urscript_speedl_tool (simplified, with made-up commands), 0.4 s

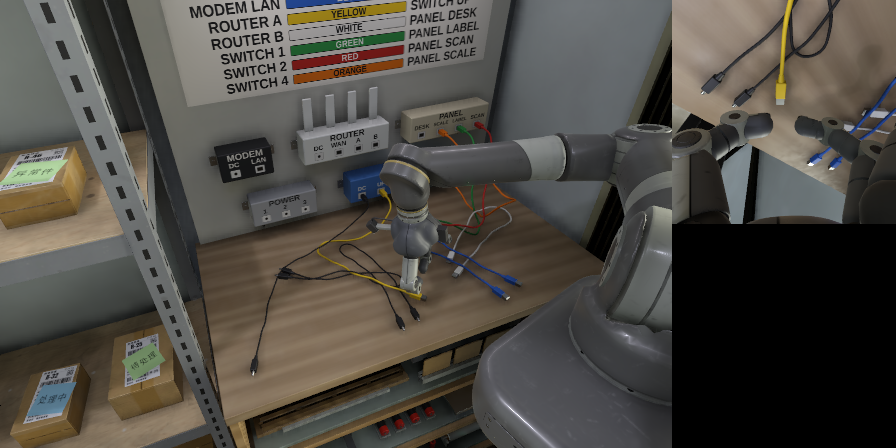R 162 644 670, 16 99 2, 43 -9 90, 22, tips 0 -24 158, 30 125 157, 0 21 160, -30 124 157. Base. Camera 711, -2 59 81, 100 4 0

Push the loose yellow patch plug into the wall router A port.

speedl(in_tool([0.048, -0.006, 0.091, 0.01, 0.02, 0.00]), a=5)
rq_move(219)
set_thumb([0.000, 0.000, 0.000])
set_index([0.000, 0.000, 0.000])
set_middle([0.000, 0.000, 0.000])
set_ring([0.000, 0.000, 0.000])
set_base([0.000, 0.000, 0.000])
